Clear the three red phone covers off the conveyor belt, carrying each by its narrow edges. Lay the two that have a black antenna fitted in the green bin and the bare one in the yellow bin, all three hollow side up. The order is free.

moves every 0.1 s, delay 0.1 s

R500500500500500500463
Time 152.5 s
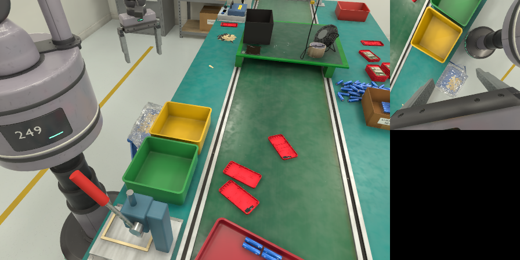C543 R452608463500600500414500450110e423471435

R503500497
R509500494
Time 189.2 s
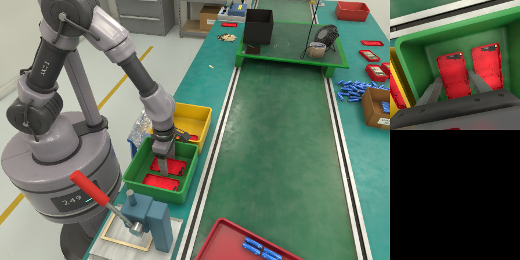C543 R473678395500600500475500403069e430542395

R500460500
R500453500
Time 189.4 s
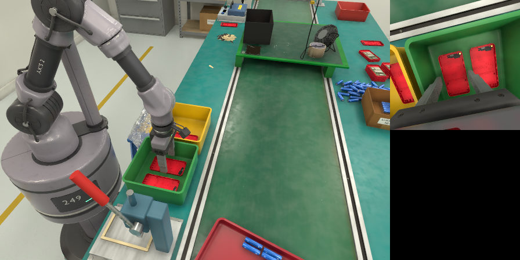C543 R473671395500600500475500403069e423538395

R501451500500500501540
R500454500500500501540
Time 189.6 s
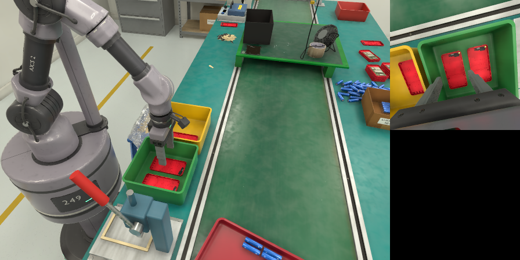C543 R474658395500600500475500403069e416535395

R500459500500500501540
R500471500500500501527
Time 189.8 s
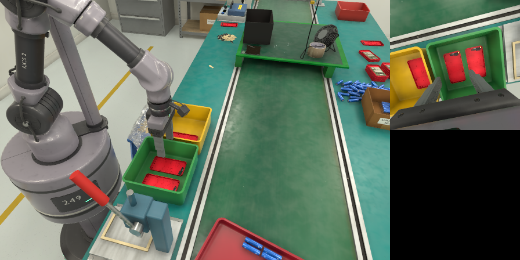C543 R473648395500600500475500403105e409532395

R501483500
R501492500
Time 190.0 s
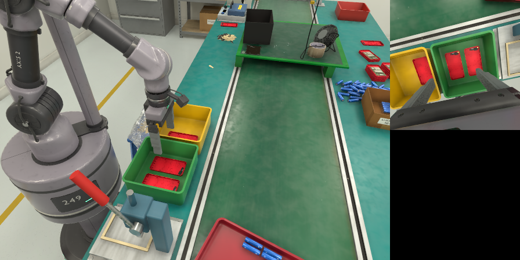C543 R474644395500600500475500403109e407532395

hold
hold
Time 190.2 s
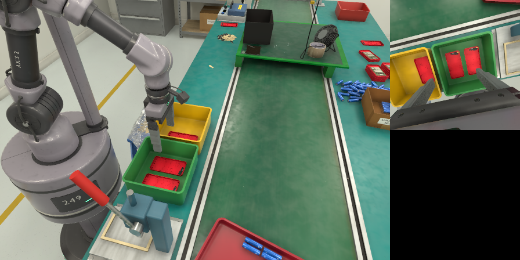C543 R474643395500600500475500403110e407532395

hold
hold
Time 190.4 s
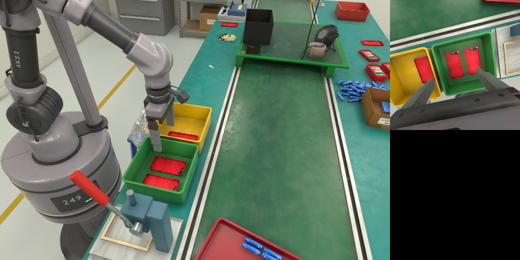C543 R474644395500600500475500403110e407532395

hold
hold
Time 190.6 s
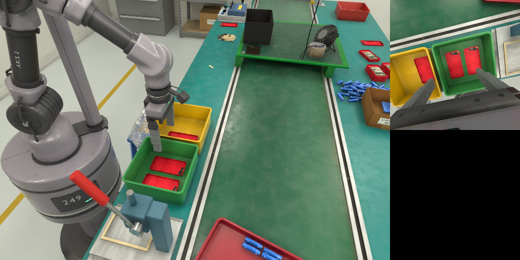C543 R474644395500600500475500403110e407532395

hold
hold
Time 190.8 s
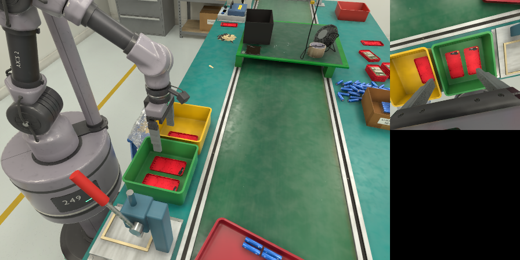C543 R474644395500600500475500403110e407532395

hold
hold
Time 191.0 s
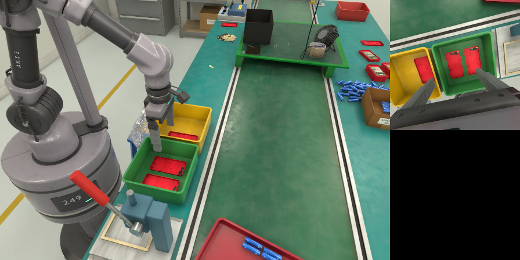C543 R474644395500600500475500403110e407532395

done
